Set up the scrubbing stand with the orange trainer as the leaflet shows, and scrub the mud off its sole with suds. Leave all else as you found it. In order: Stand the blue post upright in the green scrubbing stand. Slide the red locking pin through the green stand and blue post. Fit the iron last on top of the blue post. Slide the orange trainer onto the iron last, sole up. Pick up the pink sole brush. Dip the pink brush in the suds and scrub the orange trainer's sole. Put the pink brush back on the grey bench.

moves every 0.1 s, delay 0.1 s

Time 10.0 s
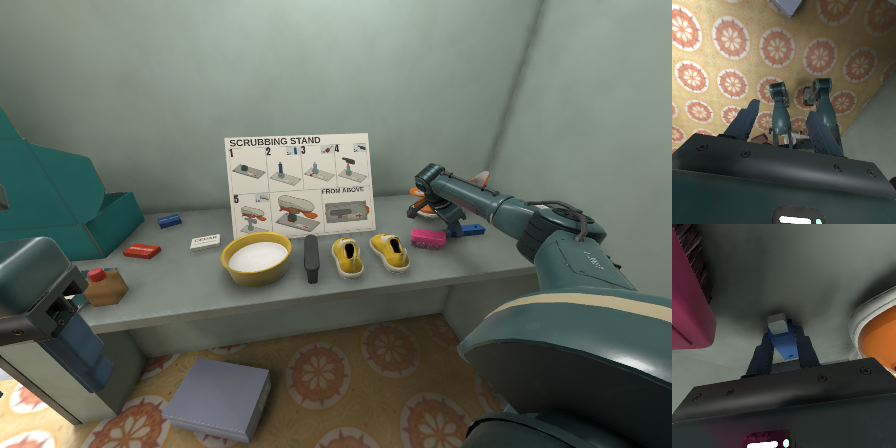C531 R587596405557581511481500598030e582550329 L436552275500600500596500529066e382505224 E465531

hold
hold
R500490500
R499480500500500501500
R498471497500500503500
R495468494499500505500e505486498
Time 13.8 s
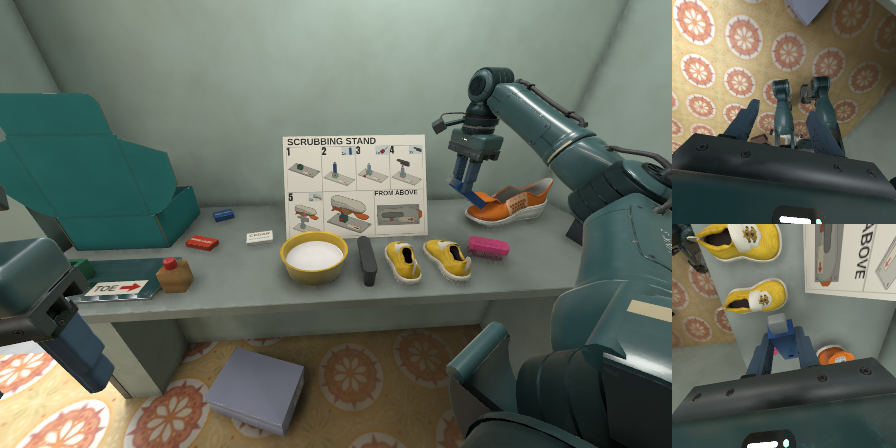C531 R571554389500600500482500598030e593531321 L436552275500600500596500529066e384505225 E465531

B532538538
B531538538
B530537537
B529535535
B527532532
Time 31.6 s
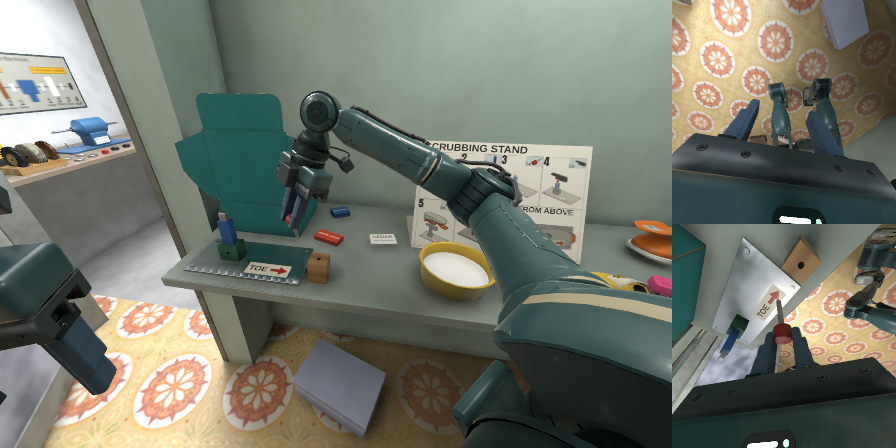C531 R469560357468595496564518425022e555538341 L436553275500600500596500529066e381505224 E465531

R469497497518497494500
R469499497518497493500
R468499498518496493500
R468499498518496494500
R469501497518496494500e467487495
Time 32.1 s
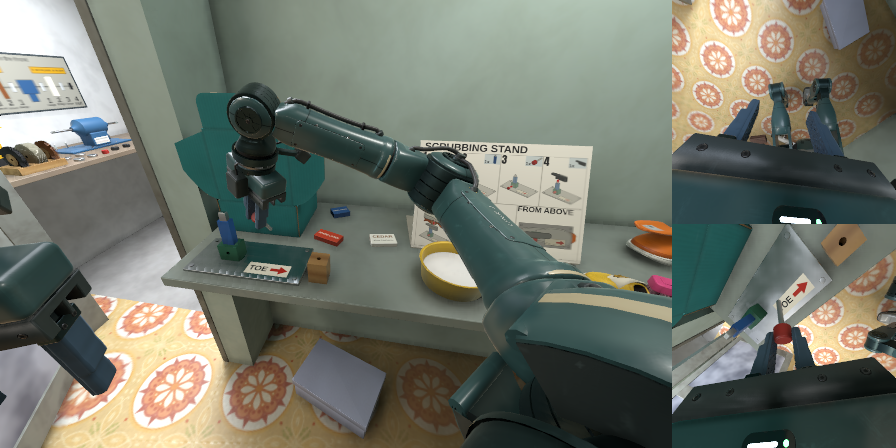C531 R453558356479594526572533438022e537532342 L436553275500600500596500529066e381505224 E465531

R473506497518497494500
R477512498518497494500
R481520500517496494500
R483525500517496494500
R484527500518497494500
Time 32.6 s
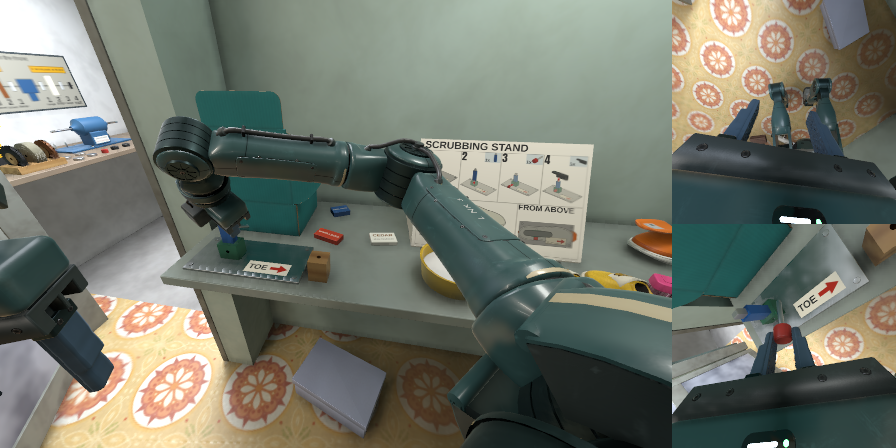C531 R440563355487583554579541456022e522528339 L436552275500600500596500529066e382505223 E465531

R484526499518497494500
R484526499518497493500
R484526499517496493500e472506490
R484525499517496494500
R485522499516497495500
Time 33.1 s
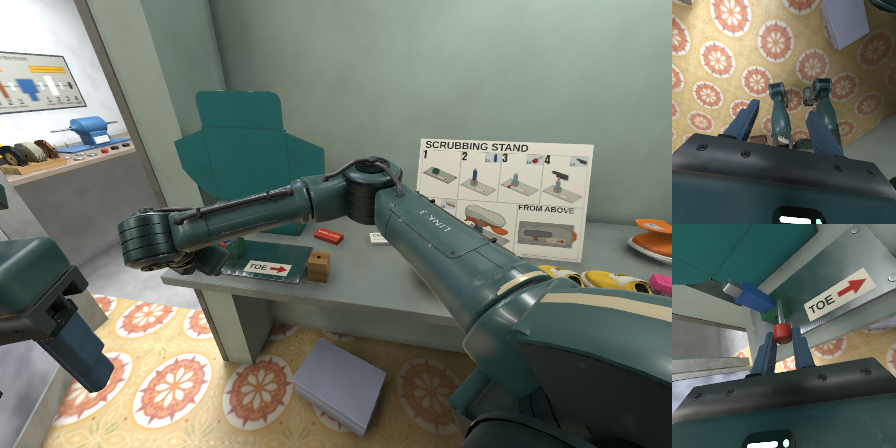C531 R431577355492562578587543475022e509533335 L436552275500600500596500529066e382505223 E465531

R488518499512498496500
R492512500508498497500
R497505500504499498500
hold
R500500500
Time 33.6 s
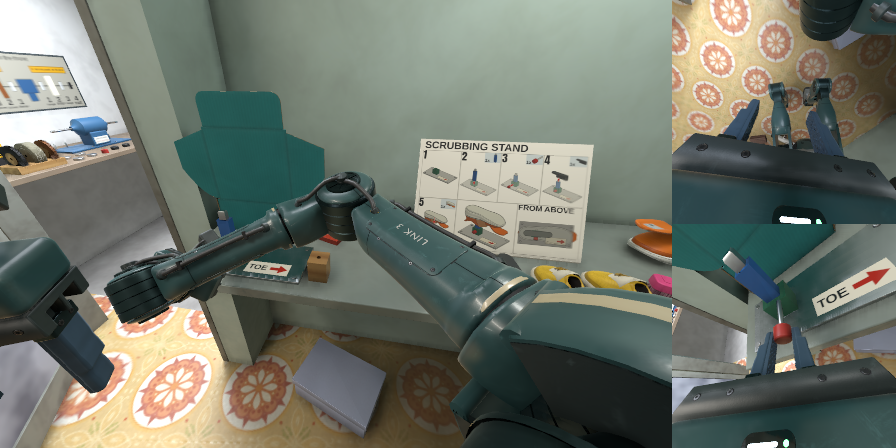C531 R427584354492549587590541485022e500537331 L436552275500600500596500529066e382505223 E465531

hold
R499501500
R496508501
R492515501
R491518502501500500500
R491516503
R495511506
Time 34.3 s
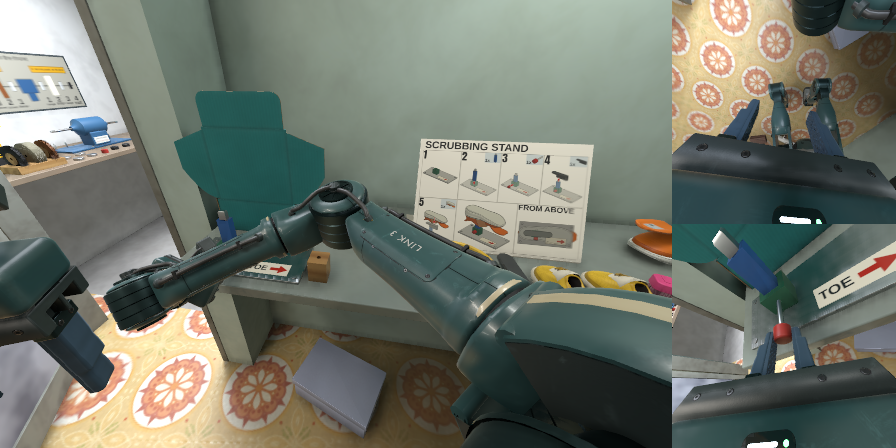C531 R424589355492549587590541485022e497540329 L436552275500600500596500529066e382505223 E465531

R499505508
hold
R500500503
hold
hold
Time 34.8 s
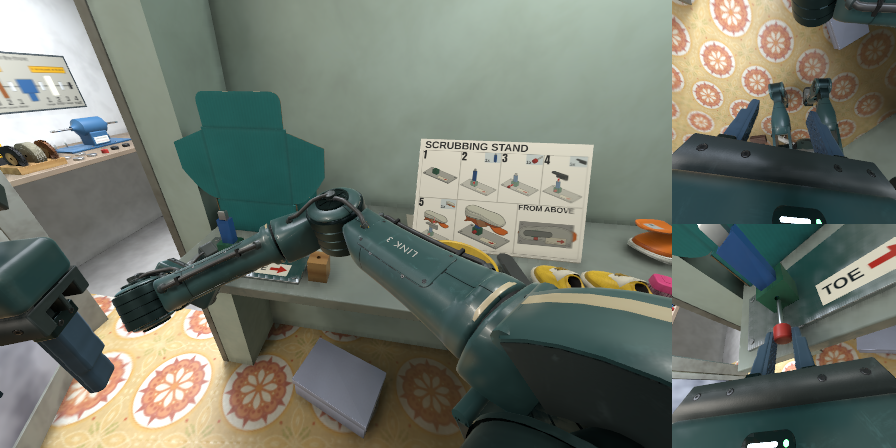C531 R423592358492549587590541485022e497543329 L436552275500600500596500529066e382505223 E465531

hold
R501500502
R501500504e502495501
R501500506
R501499506
R501500508
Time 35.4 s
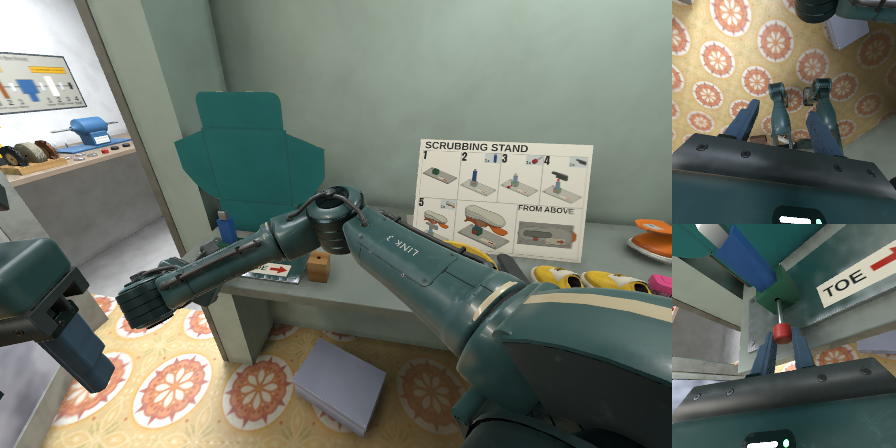C531 R423592359492549587590541485022e497542329 L436552275500600500596500529066e382505224 E465531

R500500500500500500500
hold
hold
hold
hold
hold
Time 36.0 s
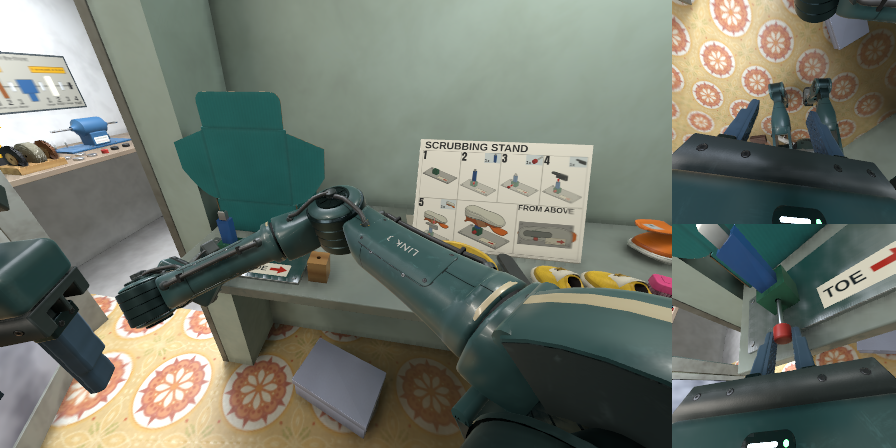C531 R423592359492549587590541485022e497542329 L436552275500600500596500529066e382505224 E465531

R499499497501500501500
R497498494502500502500
hold
R499499498
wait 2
R500500501
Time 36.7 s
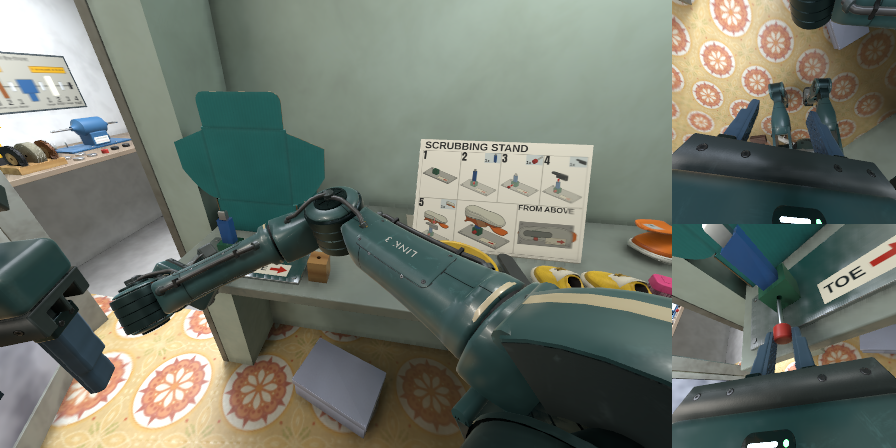C531 R422592357491547588589543486022e496542329 L436552275500600500596500529066e382505223 E465531

R501500504500500499500
R502500506
R503500506499500499500
R502500505
R501499505
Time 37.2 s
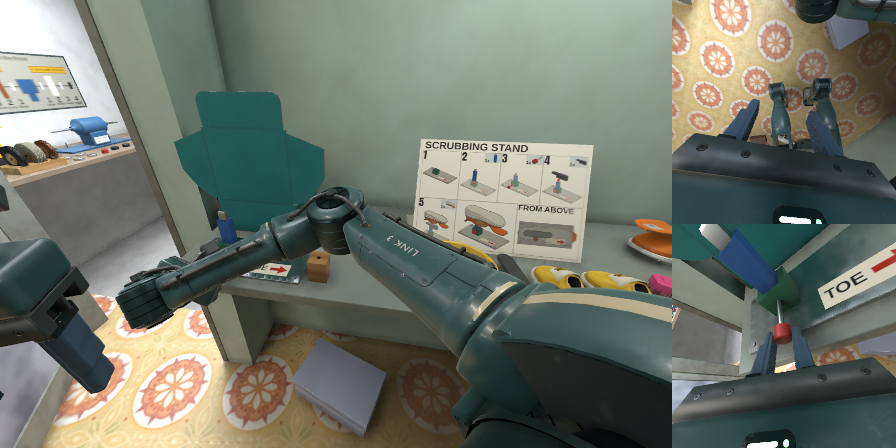C531 R423592359492548587590542485022e497542329 L436552275500600500596500529066e382505223 E465531

R501500506
R501500506
R502500506
R502500506
R501500506
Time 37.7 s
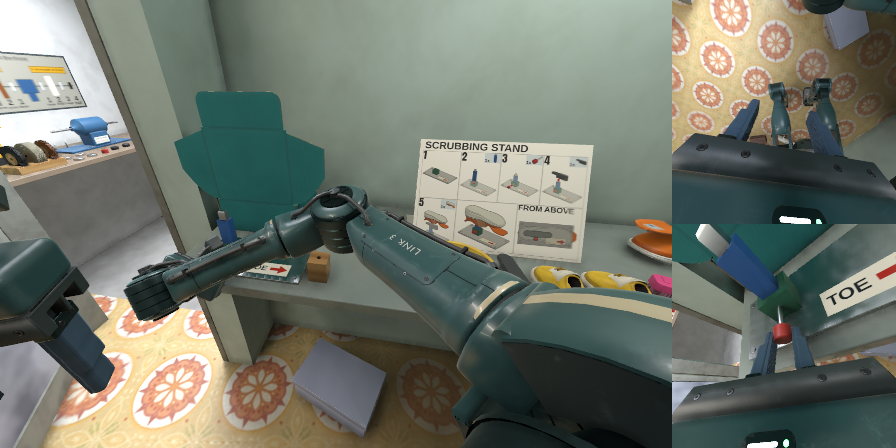C531 R424592362492548587590541485022e498542330 L436552275500600500596500529066e382505223 E465531

R501500505
R501500505
R501500506
R501500506
R501500506
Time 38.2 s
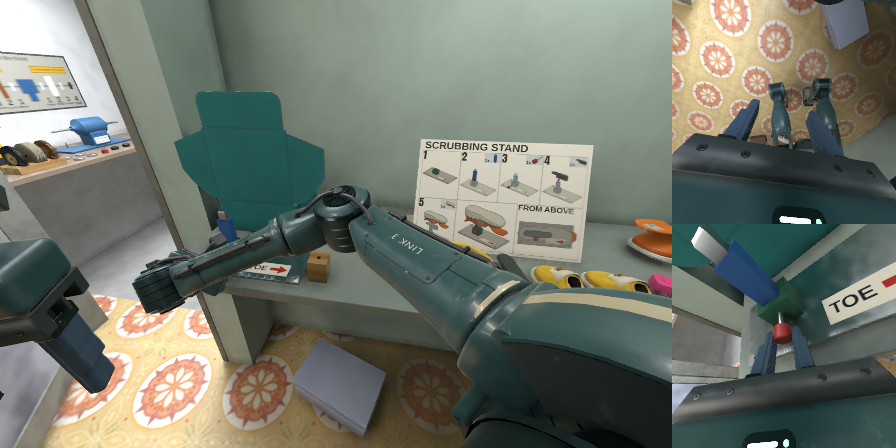C531 R424592365492548587590542485022e499542331 L436552275500600500596500529066e382505223 E465531

R501500506
R501500506
R501499505
R501499506
R501500506
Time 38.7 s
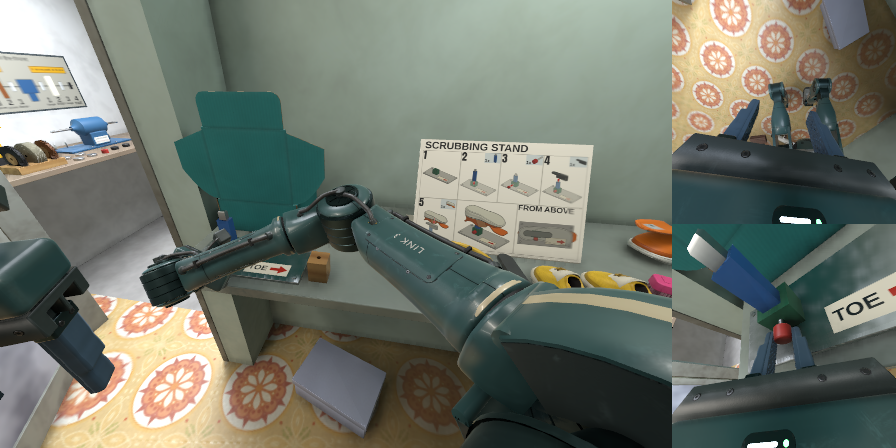C531 R425592368492548587590541485022e500542331 L436552275500600500596500529066e382505223 E465531

R501500506e499496500
R501500505e500496500
R500499505
R501500506
R501500507
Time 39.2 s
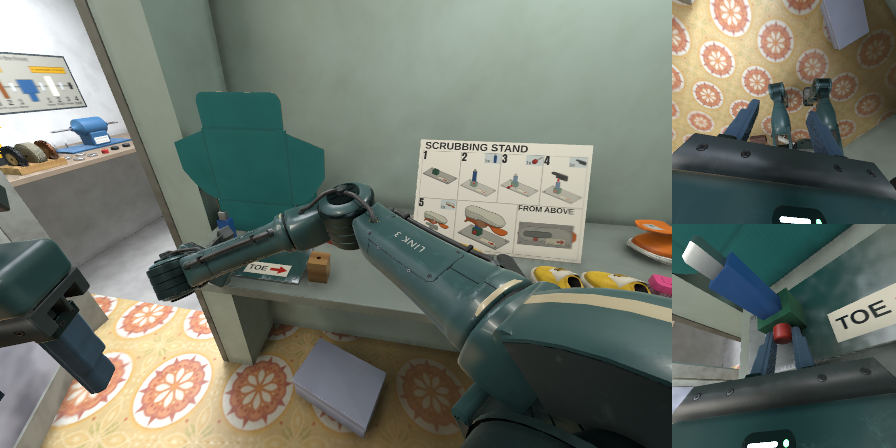C531 R425592371492548587590541485022e501541332 L436552275500600500596500529066e381505224 E465531

R502500508
R500500500
hold
hold
hold
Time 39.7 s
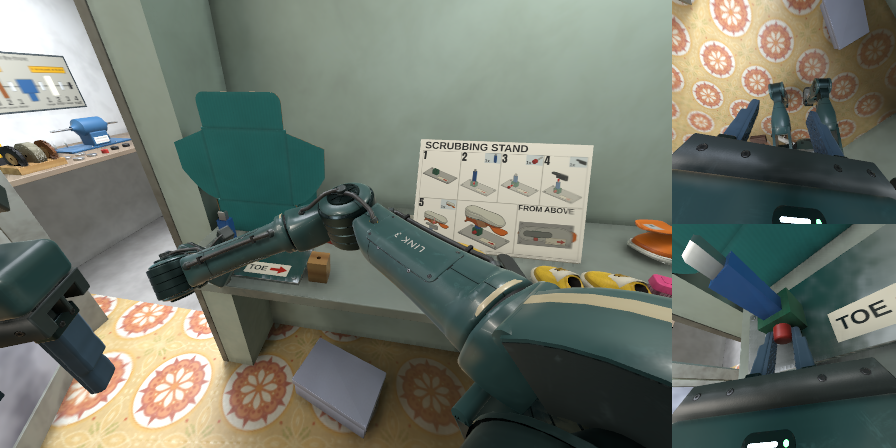C531 R425592371492548587590542485022e501542332 L436552275500600500596500529066e381505223 E465531

hold
hold
R500500501500500500524
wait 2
R501501499
hold
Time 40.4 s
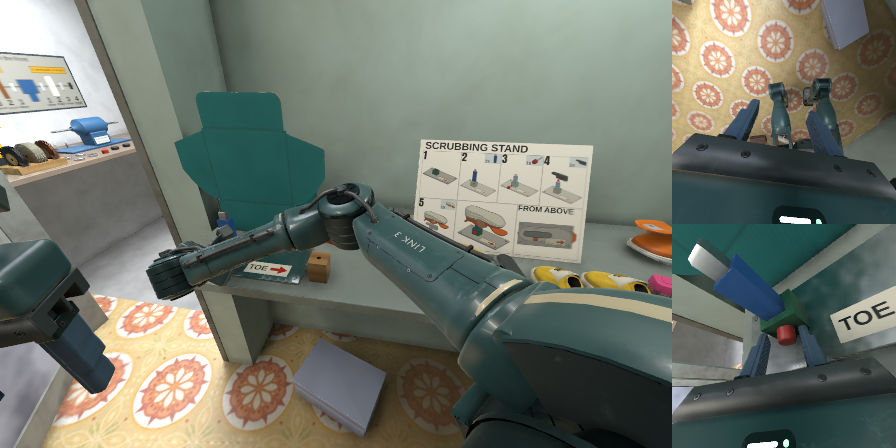C531 R425591371491548587590542486045e501541332 L436552275500600500596500529066e382505224 E465531

hold
hold
hold
R503498492
R504493483
R502486476
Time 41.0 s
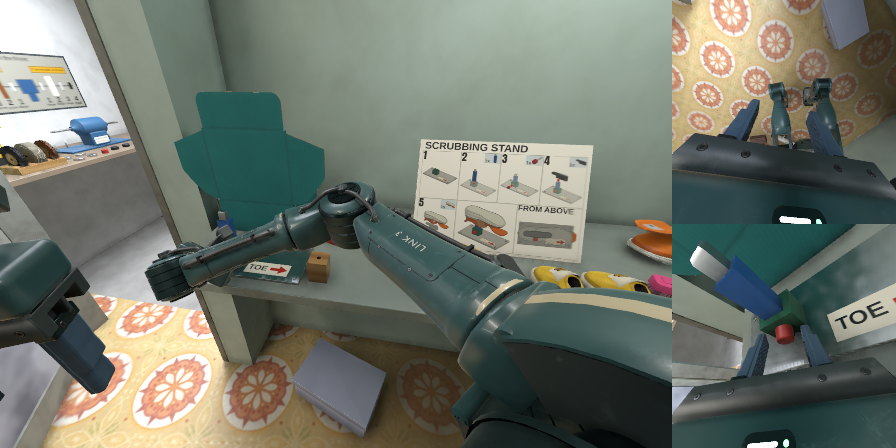C531 R426590369492548587590542486046e501541332 L436552275500600500596500529066e381505223 E465531

R501482476499499500540
R500481482498497501540
R500480490496495502540e511485505
R499475495494492504540e519481508
R497470497492489506540e526481510
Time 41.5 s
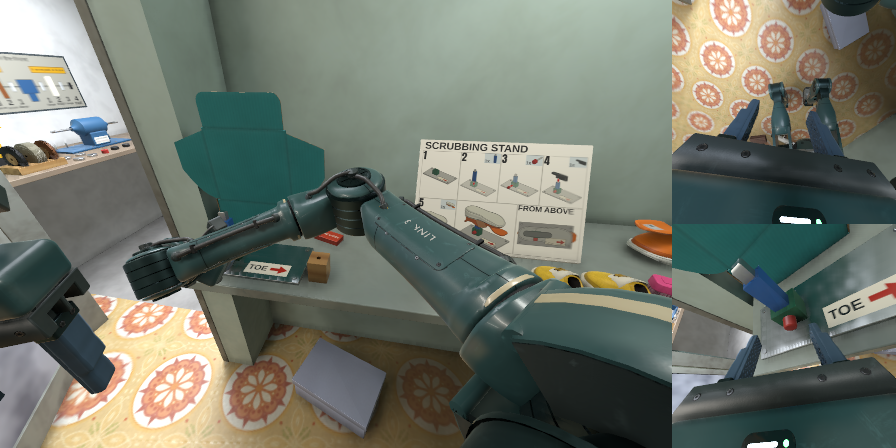C531 R426581360486552585590543489072e503536333 L436552275500600500596500529066e382505223 E465531

R496467498491487507534e529483510
R496465498490486507500
R496462497490485507500
R496463497490485507500
R496463497490486507500
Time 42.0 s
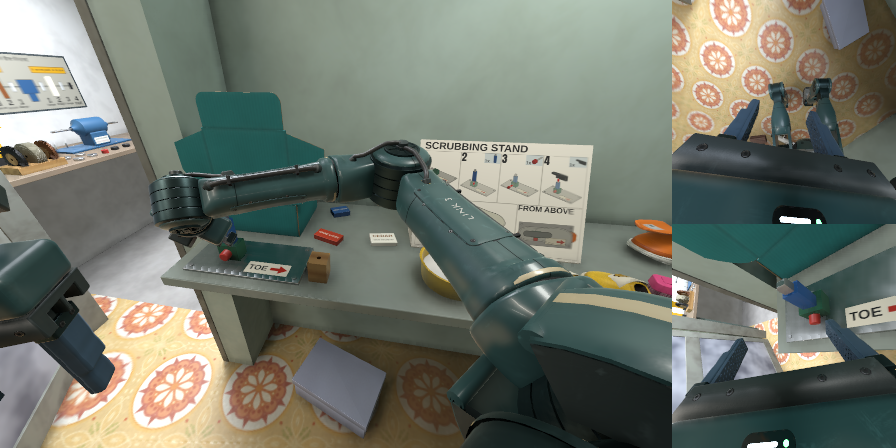C531 R424563359460562568585553502110e518527338 L436552275500600500596500529066e381505223 E465531

R497463497490486507500e524491503
R497462497490485507500e521491502
R497463497491485507500e518493501
R497464497491486507500
R498467496491488506500
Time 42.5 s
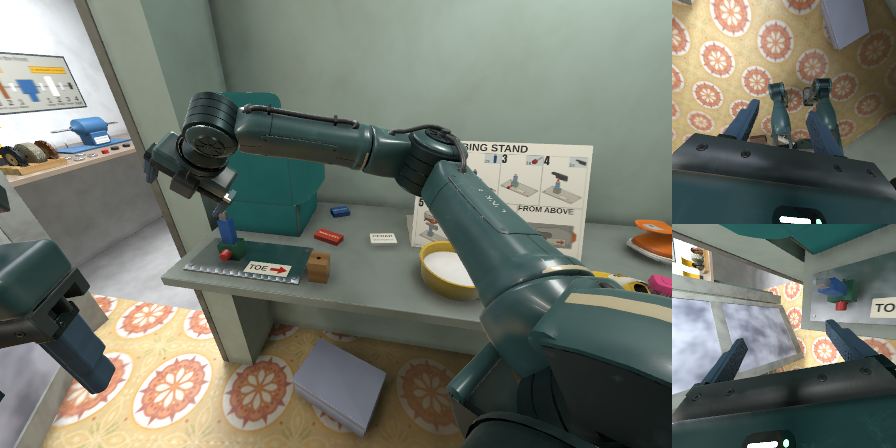C531 R422543357437565543575564513110e530523340 L436552275500600500596500529066e381505224 E465531

R499475497493491505500
R499483498495493504500
R499492499
hold
hold
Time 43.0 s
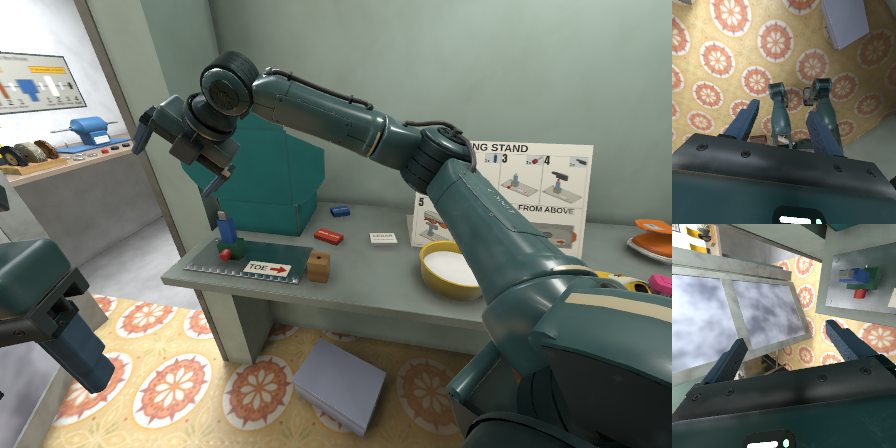C531 R422533356428564528569571515110e532523340 L436552275500600500596500529066e381505223 E465531

R500498500 L500498500
R500492500e500491500 L500492500e500491500
R500483500e500482500 L500483500e500482500
R500476500e500476500 L500476500e500477500
R500474500e499476499 L500473500e501477500
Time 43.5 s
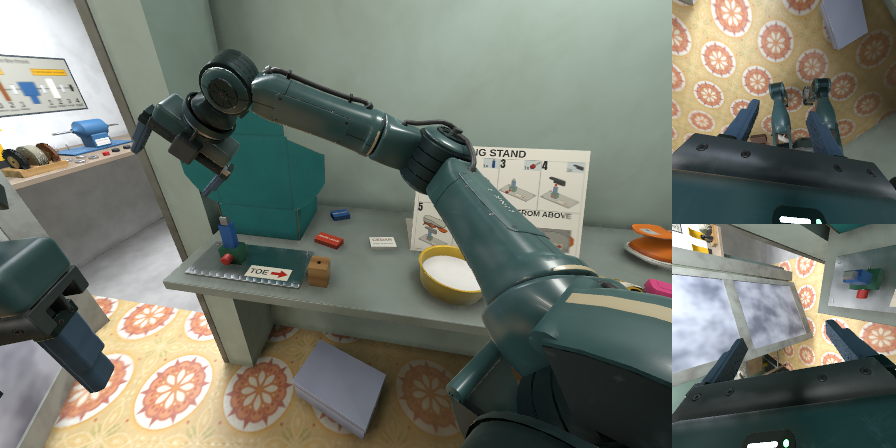C531 R422533356428564528569571516110e532524340 L436552275500600500596500529066e382506223 E465531

R500476500e499478499 L500475500e501478500
R500479500e500480500 L500479500e500480500
R500481500e500480500 L500481500e500480500
R500483500e501481501 L500484500e499481500
R500489500e501485501 L500489500e499485501
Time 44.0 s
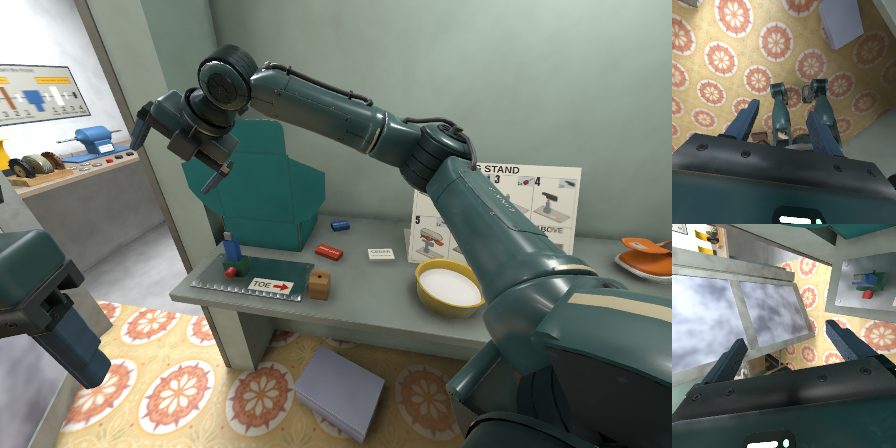C531 R422532356428564528569571515110e532523339 L436550275500600500596500529066e382505223 E465531

hold
hold
hold
hold
hold
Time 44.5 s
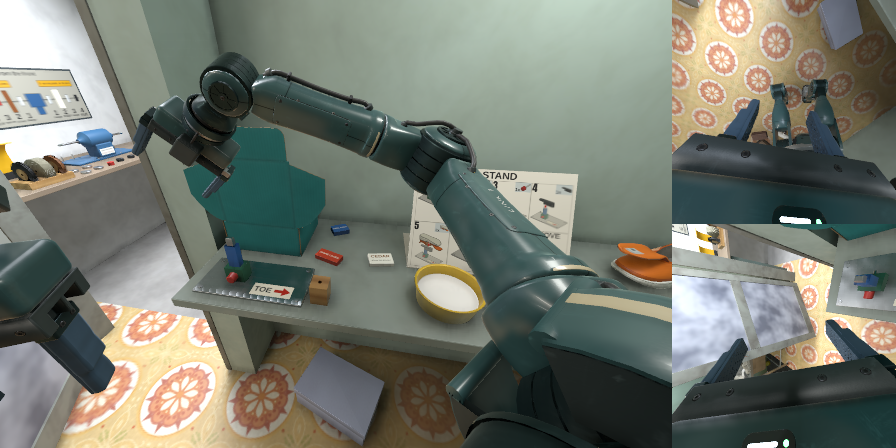C531 R422533356428564528569571515110e533523340 L436552275500600500596500529066e381505224 E465531

L500500500
B500497498
B500493495
B499489492
B499487490
B499484487
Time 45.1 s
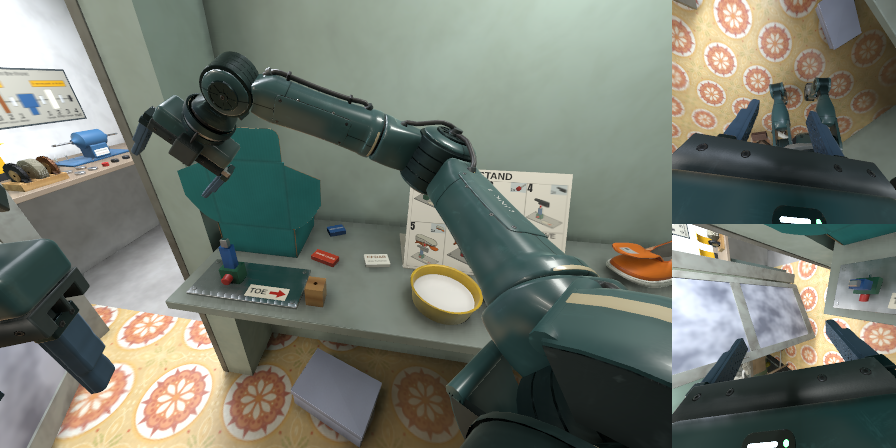C531 R422533356428564528569571515110e533523340 L436552275500600500596500529066e382505223 E465531

B499480485
B499476483
B499474481
B498472479
B498470477
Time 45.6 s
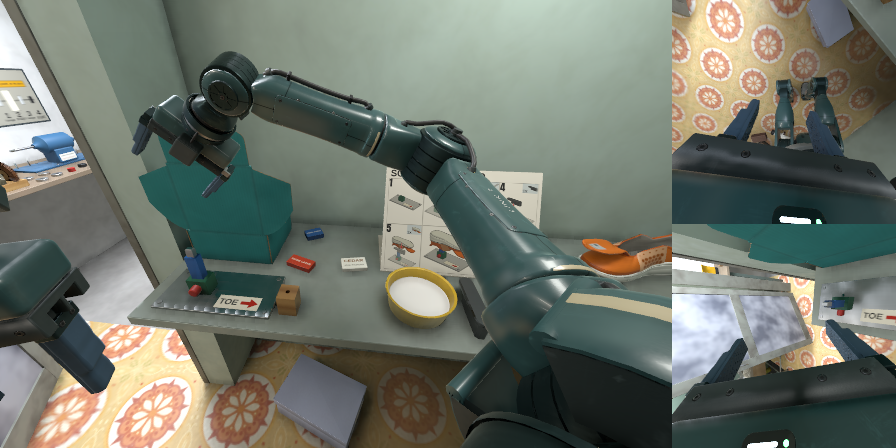C531 R422533356428564528569571515110e532523340 L436552275500600500596500529066e381505224 E465531

B498467475
B498465473
B498464472
B497462471
B497461471
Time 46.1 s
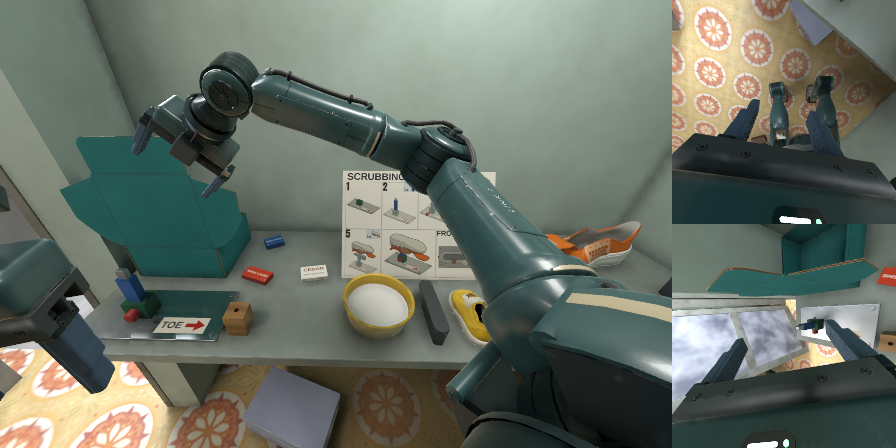C531 R422533356428564528569571515110e533523340 L436552275500600500596500529066e382505224 E465531

B497460470
B498460470
B498460470
B497460470
B497460470
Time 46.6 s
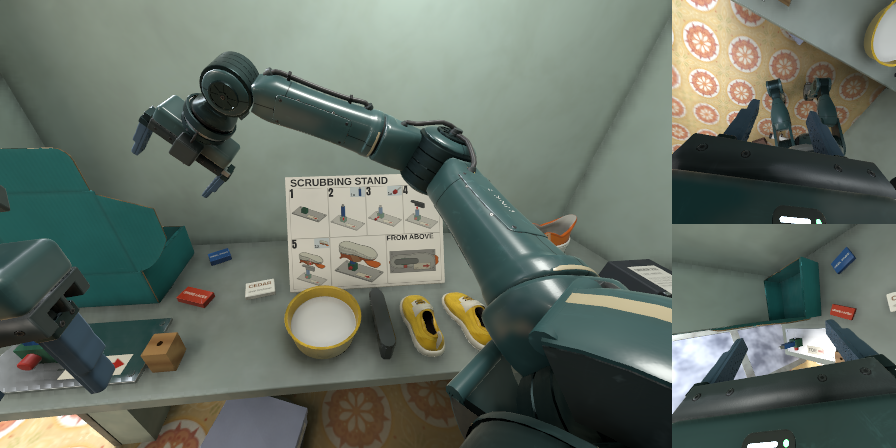C531 R422533356428564528569571515110e533523340 L436552275500600500596500529066e382505224 E465531

B497460470
B498462471
B498463472
B498465473
B498467475
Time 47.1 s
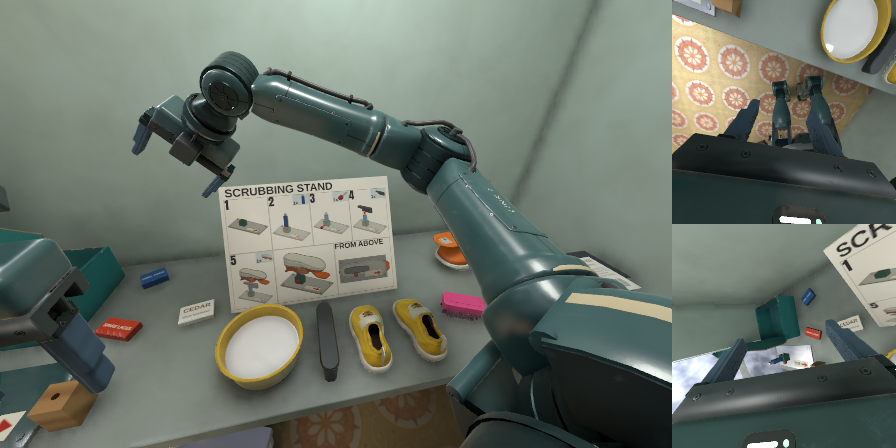C531 R422533356428564528569571515110e533523340 L436552275500600500596500529066e382505224 E465531

B498469476
B498471478
B498473480
B499476482
B499479484
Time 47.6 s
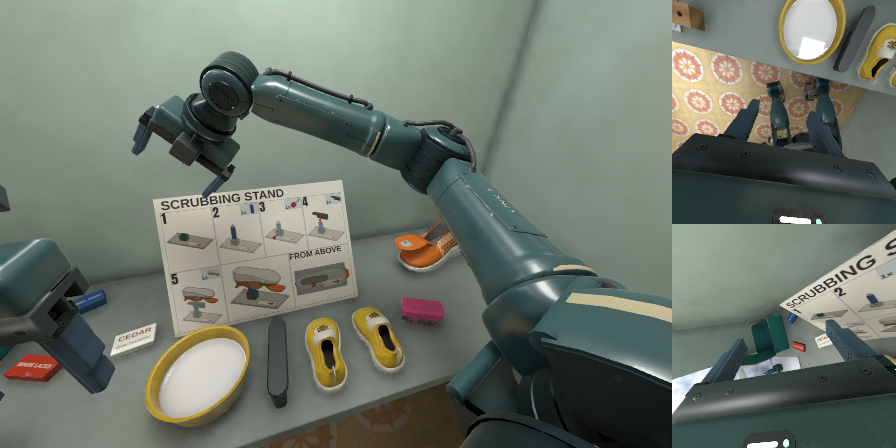C531 R422533356428564528569571515110e532523340 L436552275500600500596500529066e381505224 E465531

B499483487
B499486490
B500489492
B500492494
hold
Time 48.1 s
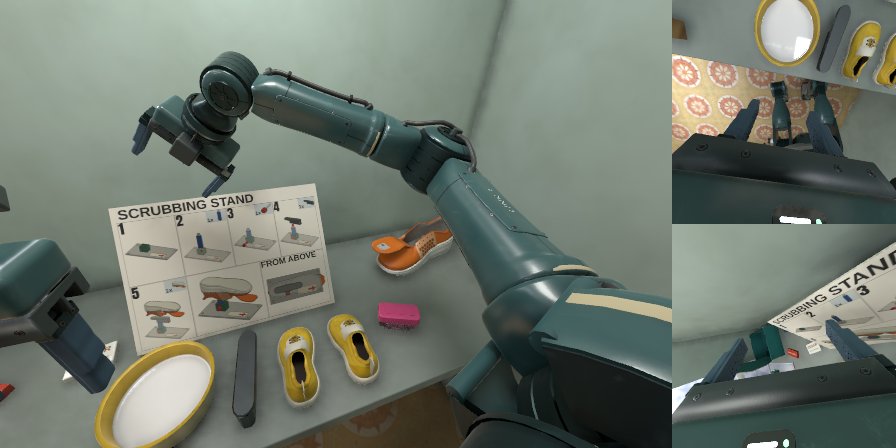C531 R422533356428564528569571515110e532523340 L436552275500600500596500529066e381505224 E465531

hold
hold
hold
hold
L503507504502500501483
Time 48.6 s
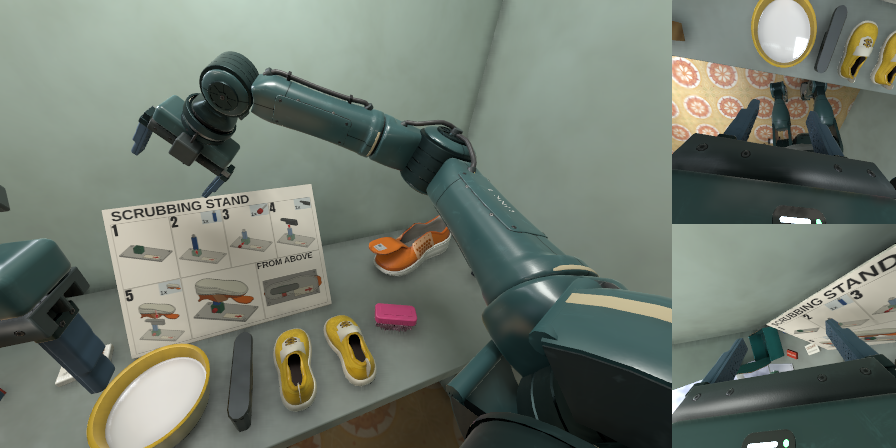C531 R422533356428564528569571515110e533523340 L436552275500600500596500529066e382505224 E465531

L506516509505500501500
L511526514507500502500
L514533519510500503500
L515537522512500503500
L516540523513500503500e508507522
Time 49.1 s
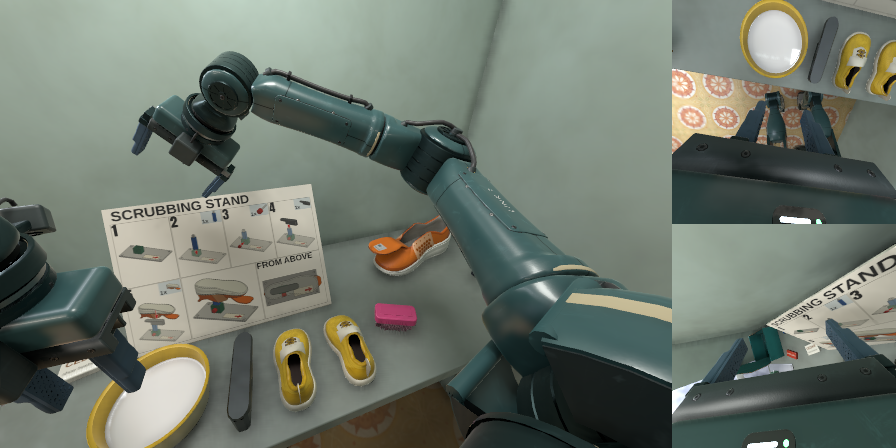C531 R422533356428564528569571515110e532523340 L440562280496599510596501529049e382507229 E465531

L517541523513500503500
L518541523513500503500
L518540523512500503500
L517540523513500503500
L516537522512500503500
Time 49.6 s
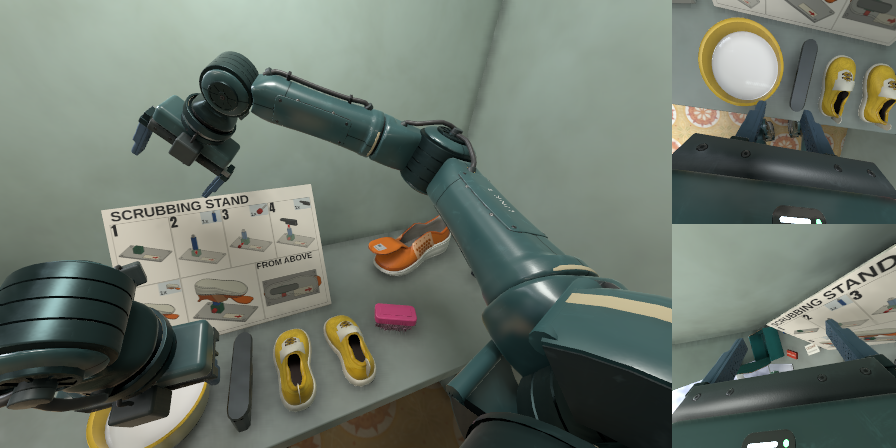C531 R422533356428564528569571515110e532523340 L448584292490594532596501529049e388513243 E465531

L514533519511500503500
L510525515509500502500
L507517510506500501500
L503508505
hold
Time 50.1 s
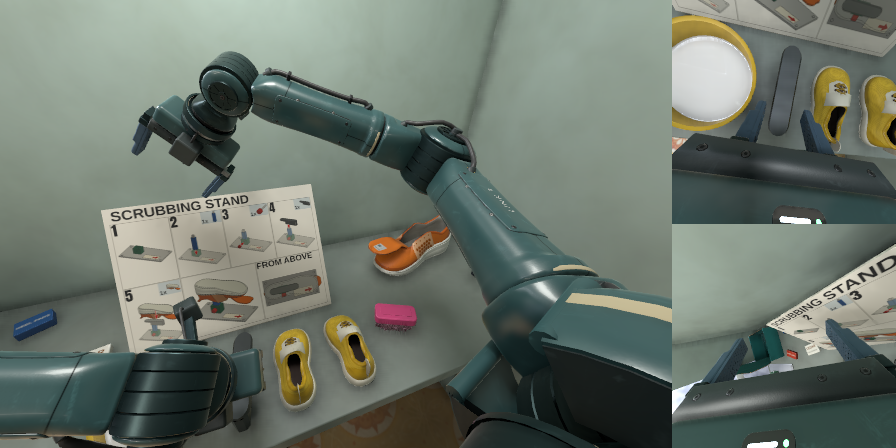C531 R422533356428564528569571515110e532523340 L455599301486587547596500528049e396522255 E465531

hold
L500500500
L500501501
L497505503
L495510505
L495512506
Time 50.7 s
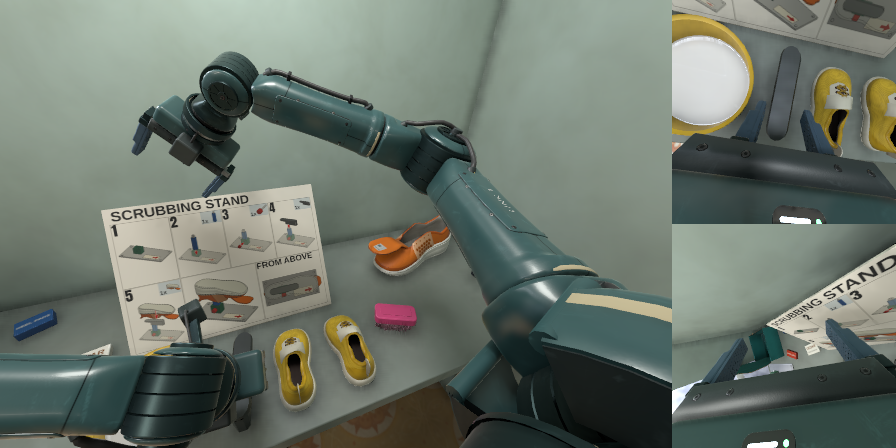C531 R422533356428564528569571515110e532523340 L454601302486587548596500529049e396523256 E465531

L497513507
L498513508
L498513507
L498513507
L498513507
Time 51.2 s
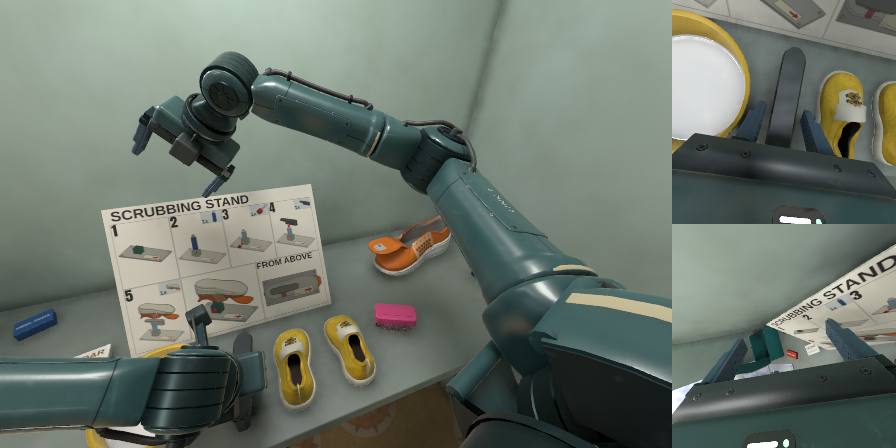C531 R422533356428564528569571515110e532523340 L453608306486587548596500528049e396528257 E465531

L498511507
L498510506
hold
L500502501
hold
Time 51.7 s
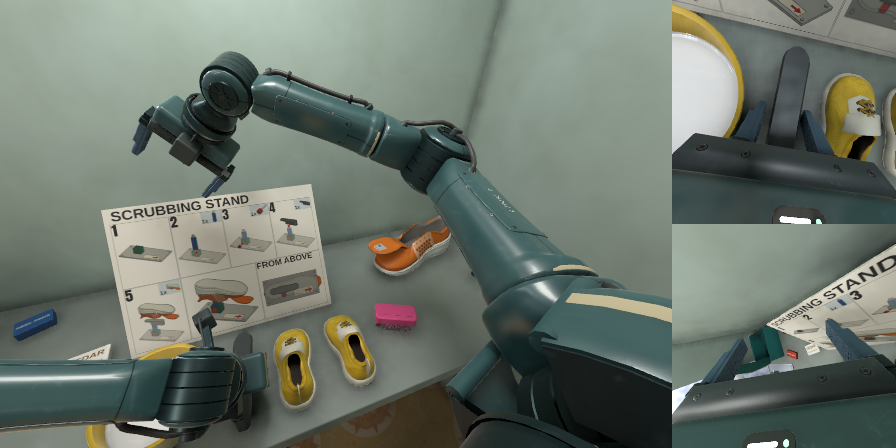C531 R422533356428564528569571515110e533523340 L452613309486587548596500528049e397531258 E465531

L500500500500500500471
hold
hold
hold
hold
hold
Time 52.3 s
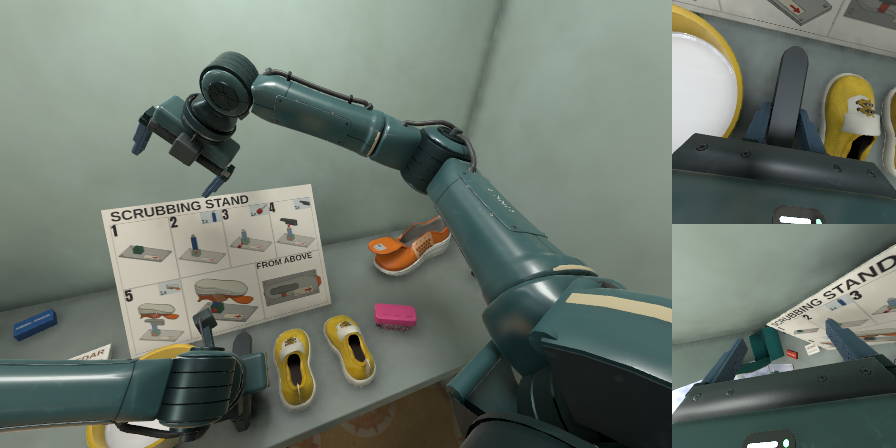C531 R422533356428564528569571515110e532523340 L452613309486587548596500528036e397531258 E465531

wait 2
E508500
E532501
E565501
E595502
E609502
E604503
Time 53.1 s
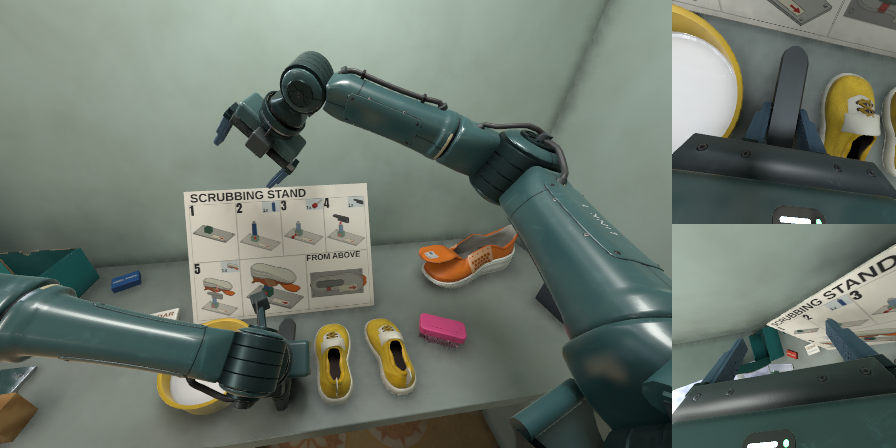C531 R458533371438564546571571497110e561523326 L475613318499587550600500502036e409531283 E481531

E580502
hold
hold
hold
hold
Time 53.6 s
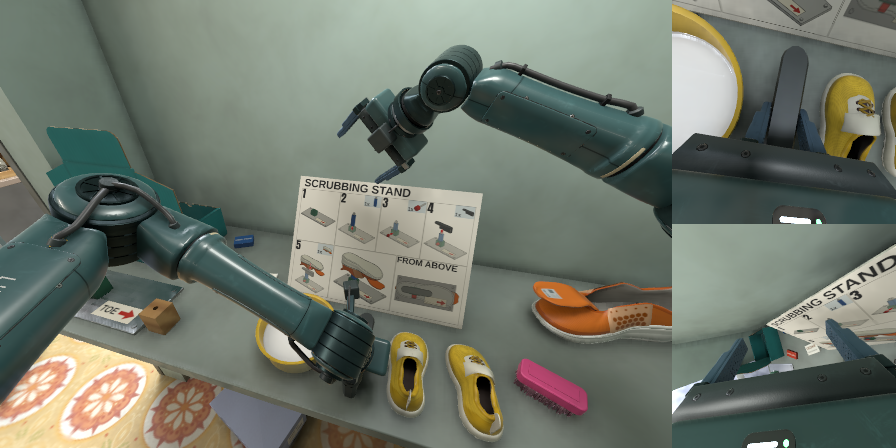C531 R508533375457564564566571473110e590522299 L506613319515587547595500469036e432531309 E500532

hold
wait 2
R506503497500497498500 L500490500
R514506494500493496500 L500479500e498482497
R523508491500490494500 L500466500501499500500
R529510487501487493500 L498458499501497500500
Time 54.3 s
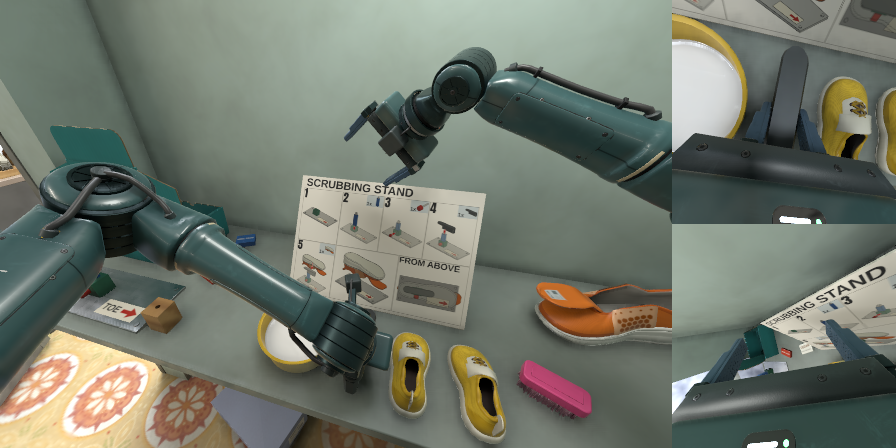C531 R512535373456566561570568477110e593523297 L506607319515587547595500469036e432528308 E500532

R533512486501484492500 L494450501501493500500
R535514485500483491500 L491446502500489500500
R535514485500484491500 L487447503500487500500
R535515485500484491500 L482451504501486500500
R536514486500483490500e518505483 L474459506501486500500
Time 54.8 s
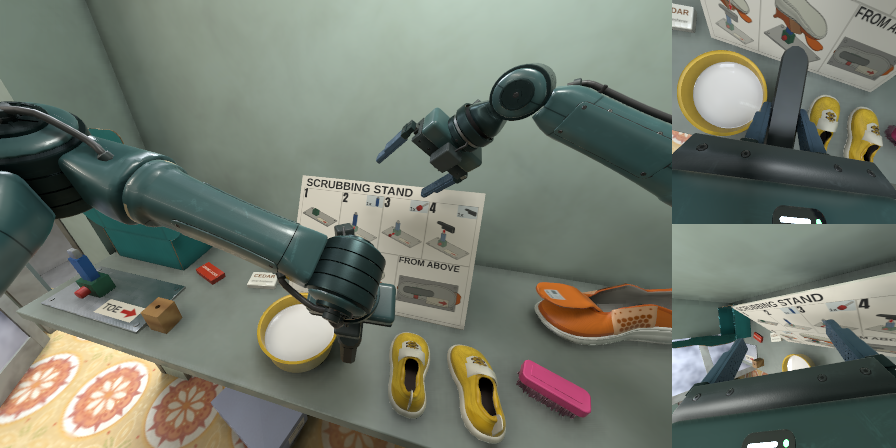C531 R530541366450572548582557500110e604529290 L501583320507587549599501485036e427513304 E500532

R535514486500483490500 L467470507500487499500
R535513486501484491500 L458481509500486499500
R536514485500484491500 L451489511500486500500
R537514485500484490500 L446494512500486501500
R536514485500483490500 L444497512500486500500e458503481
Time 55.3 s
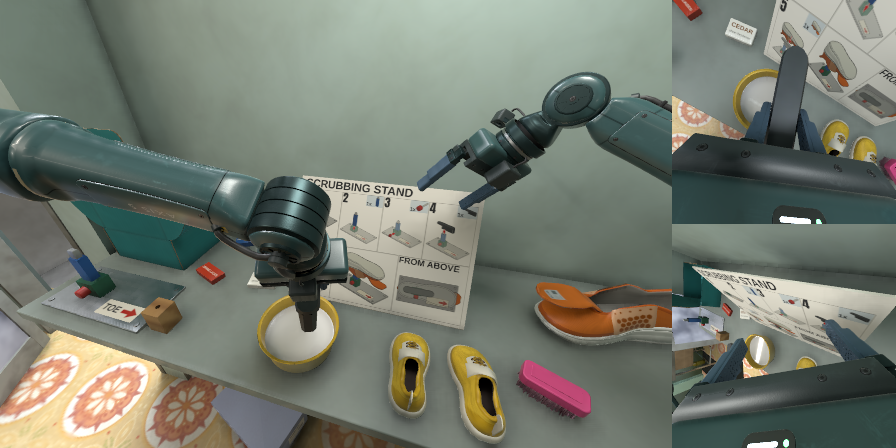C531 R549549359451580533587542526110e613533281 L480572325495587549600500510036e412508298 E500532

R535513486501483491500 L444498511500486500500e459504478
R537514486500484491500 L443497511501487500500e460506475
R537515485500484490500 L444497511501487501500e463509475
R537514485500484490500 L444497512500486500500e467510475
R537514486500484491500 L445498512500486500500e469510474
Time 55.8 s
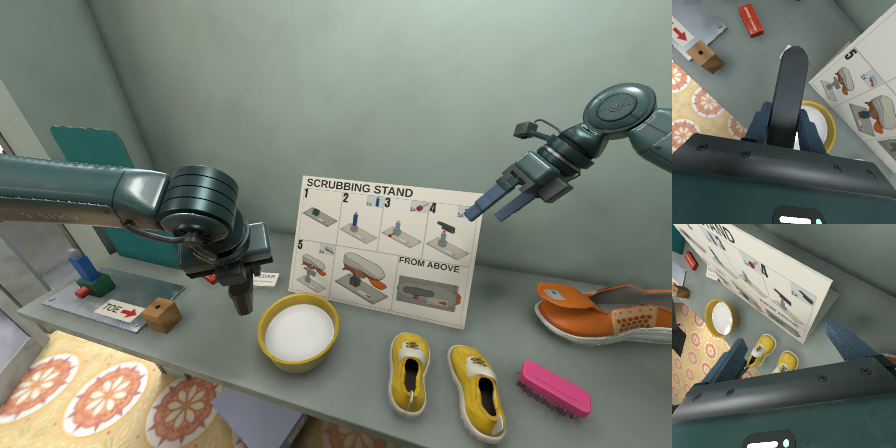C531 R568556351457588520581528552110e618535275 L451572331483587547594500534036e390511286 E500532

R538514486500483491500 L444497512500486500500e471511473
R538514486501483490500 L445497511500487501500e475512475
R538513486501484490500 L444496511500486501500e478512476
R538513486500484491500 L444497511500486500500e481512477
R538514486500483491500 L445497511500487500500e483512478
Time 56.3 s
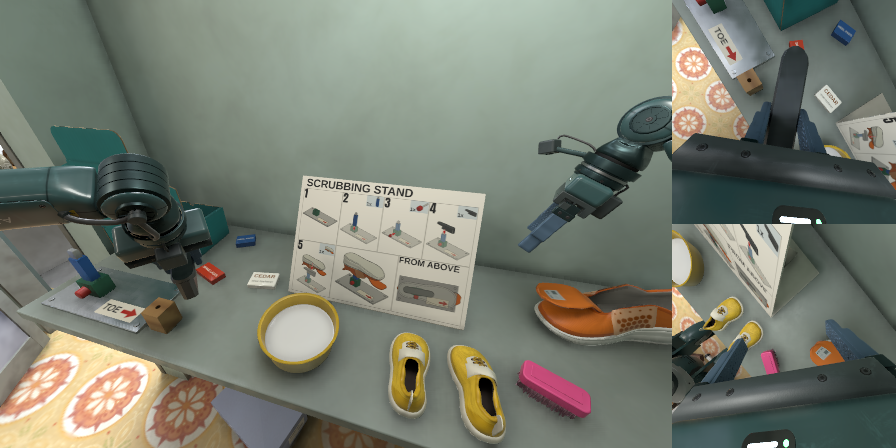C531 R588563344468594510566515574110e621536269 L421572336472587541583501556036e376518272 E500532

R539514486500483490500 L445497511500487500500e487510481
R538513486500484490500 L445496511501486500500e490508484
R538513487501484491500 L445496511501486500500e492507487
R539514487501484491500 L445496511500487501500e494507491
R539514487500484490500 L445497511500487501500e496504493
